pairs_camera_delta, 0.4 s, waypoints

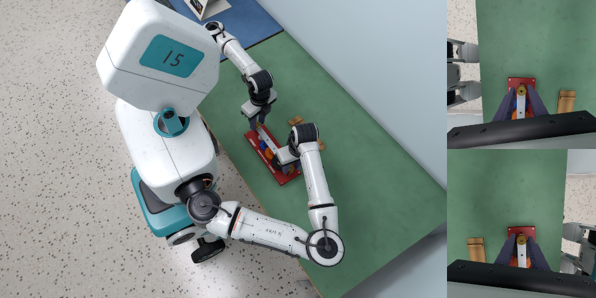R 243 70 1034, 6 43 90, -94 34 -10, 35. L 132 -98 1121, 6 43 90, 76 -61 24, 35. Base. Camera 1056, -7 -43 -90

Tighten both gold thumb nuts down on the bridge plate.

R: position x=+0 y=+0 z=+0 rotation rx=-2.6 ry=-17.4 rz=-36.4 | L: rotation rx=-2.7 ry=-17.5 rz=-36.7 | base forward=+0 left=+0 turn_left=+0.0
